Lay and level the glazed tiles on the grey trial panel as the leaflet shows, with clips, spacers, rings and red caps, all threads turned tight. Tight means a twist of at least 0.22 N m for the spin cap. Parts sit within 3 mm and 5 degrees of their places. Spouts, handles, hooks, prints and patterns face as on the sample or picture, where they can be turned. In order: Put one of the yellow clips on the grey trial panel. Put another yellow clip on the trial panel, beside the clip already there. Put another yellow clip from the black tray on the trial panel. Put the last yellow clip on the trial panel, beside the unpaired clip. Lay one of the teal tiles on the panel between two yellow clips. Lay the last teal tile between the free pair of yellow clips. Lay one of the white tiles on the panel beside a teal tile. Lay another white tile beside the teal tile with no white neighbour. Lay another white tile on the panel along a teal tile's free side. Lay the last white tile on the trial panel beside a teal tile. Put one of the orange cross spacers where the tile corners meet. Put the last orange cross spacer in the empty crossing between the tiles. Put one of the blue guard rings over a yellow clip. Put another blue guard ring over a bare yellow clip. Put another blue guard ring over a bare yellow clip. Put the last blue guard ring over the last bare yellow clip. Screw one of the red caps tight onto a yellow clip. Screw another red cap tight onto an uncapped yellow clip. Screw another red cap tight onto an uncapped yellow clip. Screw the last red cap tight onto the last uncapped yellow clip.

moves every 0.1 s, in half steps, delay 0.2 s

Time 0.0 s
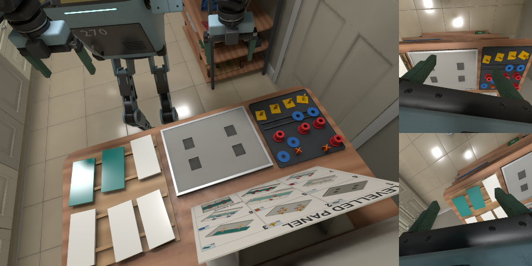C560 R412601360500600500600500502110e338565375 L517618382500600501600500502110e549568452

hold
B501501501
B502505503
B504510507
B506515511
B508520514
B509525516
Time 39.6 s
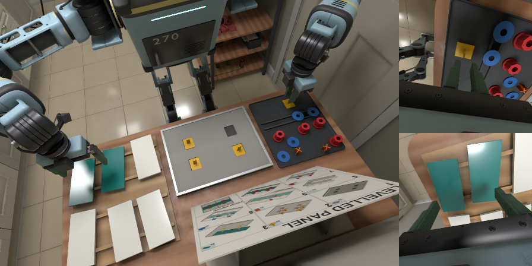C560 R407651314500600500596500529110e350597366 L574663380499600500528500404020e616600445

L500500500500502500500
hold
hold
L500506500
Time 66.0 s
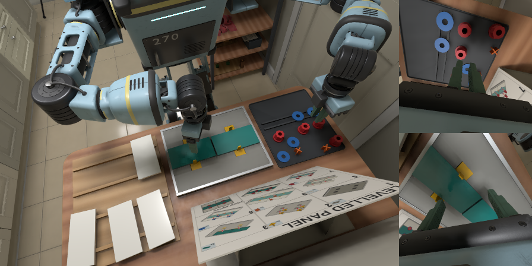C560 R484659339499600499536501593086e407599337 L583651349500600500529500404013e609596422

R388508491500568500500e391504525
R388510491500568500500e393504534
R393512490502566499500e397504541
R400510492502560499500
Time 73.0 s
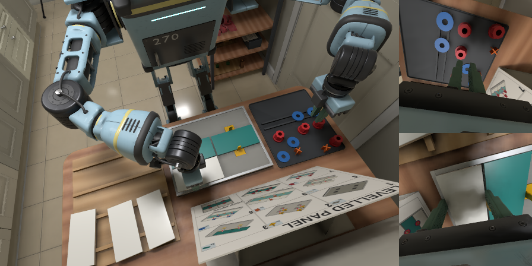C560 R484669312497600507471493595083e415605337 L583651349500600500529500404013e609596422

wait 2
R502490501
R500478500
R496464499500504500500
R485456494500508500504
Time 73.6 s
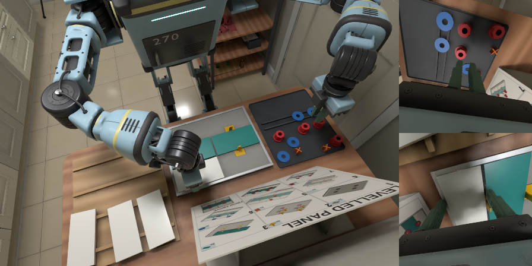C560 R484668312497600507471493595082e415604337 L583651349500600500529500404013e609596422

R462462481499522502500
R436474469498538501500e448478502
R414486459498552501500
R401492453498558501500
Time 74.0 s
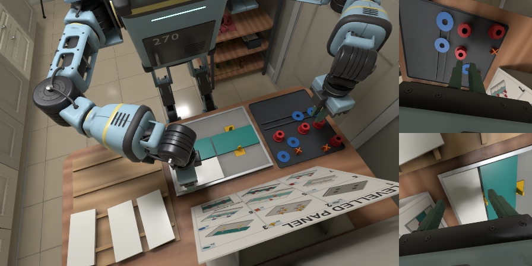C560 R481660310497600506479493597086e411601337 L583651349500600500529500404013e609596422

R398496450497560503500
R396496449497562503500
R398498450496562501500e440494514
R398502450496562501500e443494517
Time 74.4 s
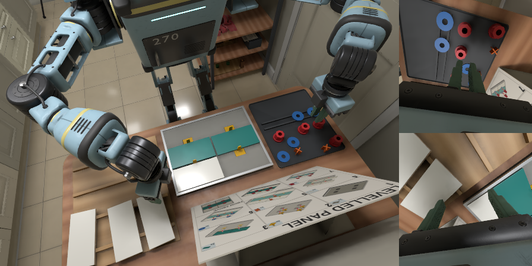C560 R458658299498600505525496597086e393599340 L583651349500600500529500404013e609596422

R398504450498560501500e451498517
R398508450498560499500e458504515
R398510450498560499500e465506515
R400512450498560501500e473506513
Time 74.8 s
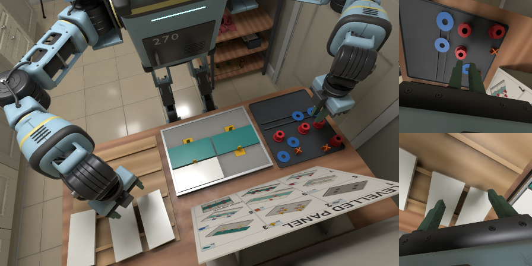C560 R436659288499600503566499575086e382599343 L583651349500600500529500404013e609596422

R402512451496560501500e478504510
R405512454496556499500
R423506463498544499500
R447504474498532499500
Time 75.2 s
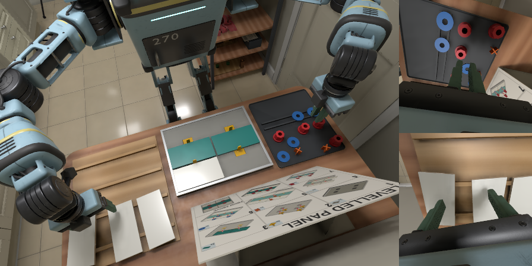C560 R414661278500600501592500539086e377600345 L583651349500600500529500404013e609596422

R475504486
R493502496499504502500
hold
R500500500500500500500
